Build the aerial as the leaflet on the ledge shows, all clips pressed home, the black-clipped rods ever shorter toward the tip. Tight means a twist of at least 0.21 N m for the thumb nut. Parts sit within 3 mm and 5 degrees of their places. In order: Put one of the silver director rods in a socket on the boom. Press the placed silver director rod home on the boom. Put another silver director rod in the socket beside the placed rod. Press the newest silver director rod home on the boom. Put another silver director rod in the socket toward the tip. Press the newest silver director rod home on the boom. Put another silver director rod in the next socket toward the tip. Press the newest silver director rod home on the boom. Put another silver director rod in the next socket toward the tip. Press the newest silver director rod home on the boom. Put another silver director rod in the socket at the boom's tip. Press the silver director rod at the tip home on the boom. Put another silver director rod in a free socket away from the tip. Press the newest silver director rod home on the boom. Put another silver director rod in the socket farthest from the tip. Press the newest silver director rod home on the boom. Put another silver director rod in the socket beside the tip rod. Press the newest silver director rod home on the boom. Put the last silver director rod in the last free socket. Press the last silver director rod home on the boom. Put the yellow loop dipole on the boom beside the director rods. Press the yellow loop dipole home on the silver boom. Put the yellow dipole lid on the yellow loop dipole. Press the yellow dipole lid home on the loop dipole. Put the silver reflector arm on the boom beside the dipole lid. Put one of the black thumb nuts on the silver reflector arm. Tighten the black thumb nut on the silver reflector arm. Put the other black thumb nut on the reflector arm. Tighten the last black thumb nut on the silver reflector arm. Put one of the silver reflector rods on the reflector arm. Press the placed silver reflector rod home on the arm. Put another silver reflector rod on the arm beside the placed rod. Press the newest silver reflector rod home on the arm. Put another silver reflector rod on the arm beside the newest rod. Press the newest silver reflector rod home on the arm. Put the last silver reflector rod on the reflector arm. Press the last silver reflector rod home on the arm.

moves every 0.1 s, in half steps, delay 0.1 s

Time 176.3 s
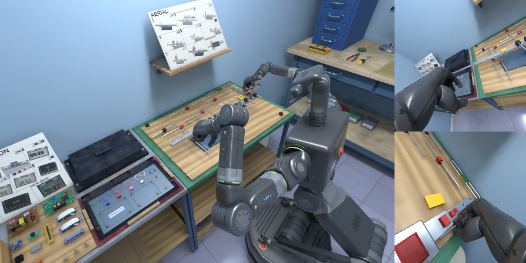C541 R580726619500600500410500543013t515528625i515567626m506543574r490540566l479539559e659672557 L496653412492599506582510444015t515474624i516432625m506456574r490460566l478460560e514660338

Rt501512496i502488496m500500497r500500497l500500497
R502498498t501513496i502488496
Ri501488497m500500497r500500497l501500497
R502494500m500500497r500500497
R502486500m500500497l500500498
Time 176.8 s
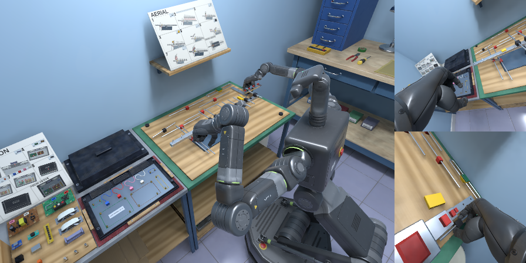C541 R580726619500600500410500543011t515529624i515566625m506544570r490540562l479540555e659672557 L496653413492599506582510444015t515474624i516432625m506456574r490460566l478460560e514660338

R502476500m500500497r500500497l500500498
R504466500500502500500
R510456502m500500497r500501497l500501498
R514446505500502500500
R520434507500502500500m500500497l500501498e502472500
